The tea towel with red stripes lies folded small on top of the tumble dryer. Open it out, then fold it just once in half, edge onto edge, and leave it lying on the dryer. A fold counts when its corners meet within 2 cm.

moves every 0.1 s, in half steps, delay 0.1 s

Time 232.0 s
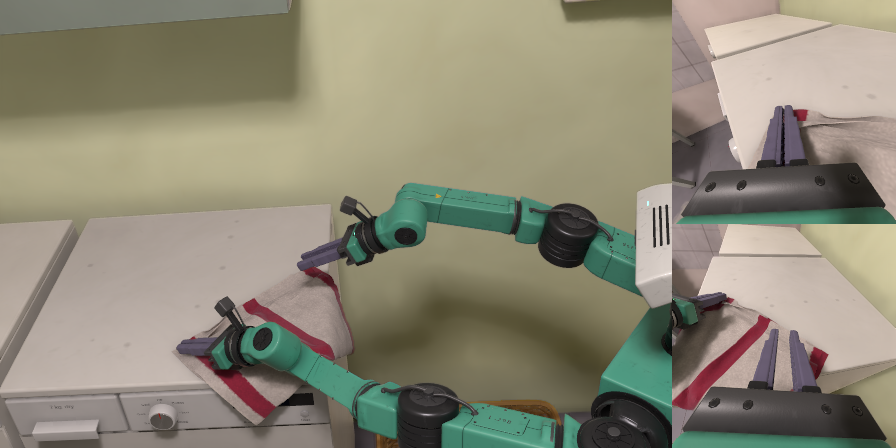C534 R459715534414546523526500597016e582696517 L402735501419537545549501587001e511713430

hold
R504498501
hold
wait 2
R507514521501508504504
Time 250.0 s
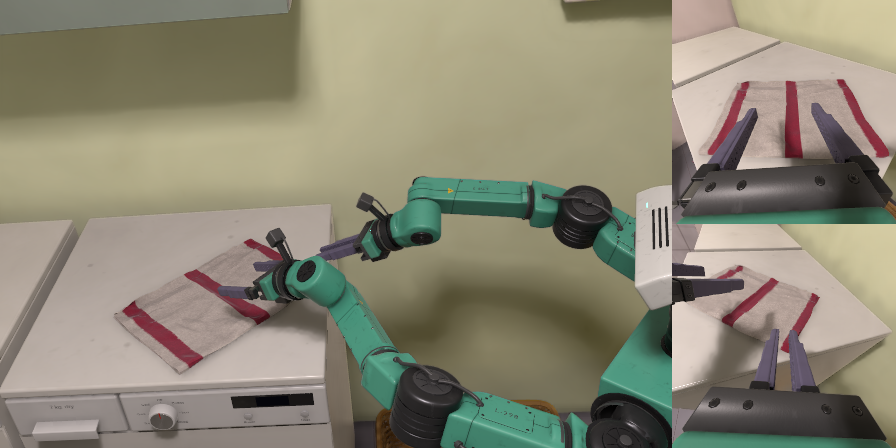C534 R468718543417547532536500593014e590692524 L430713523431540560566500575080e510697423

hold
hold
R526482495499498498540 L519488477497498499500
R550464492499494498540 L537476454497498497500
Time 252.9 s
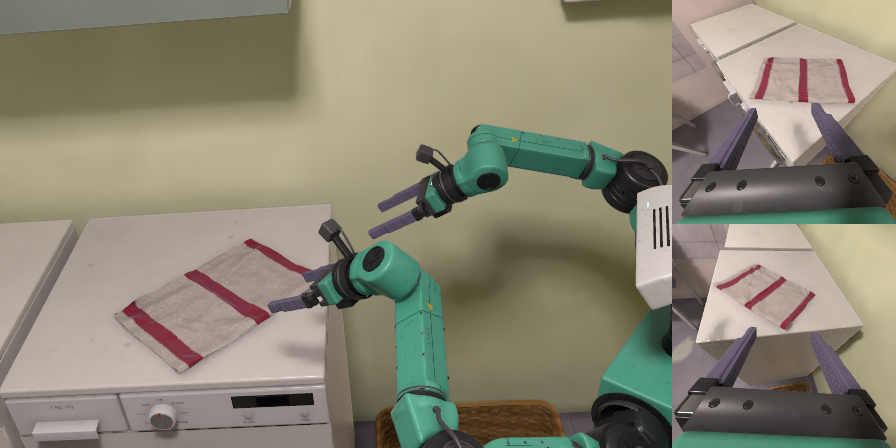C534 R496696538417553520523500597080e615682536 L458694486431553550559500581080e512689388

hold
hold
hold
hold
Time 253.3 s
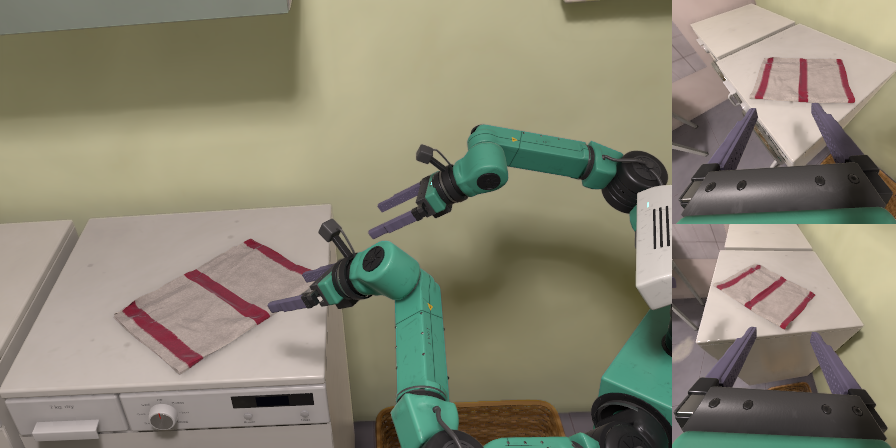C534 R496696538417553520523500597080e615682536 L458694486431553550559500581080e512689388

done
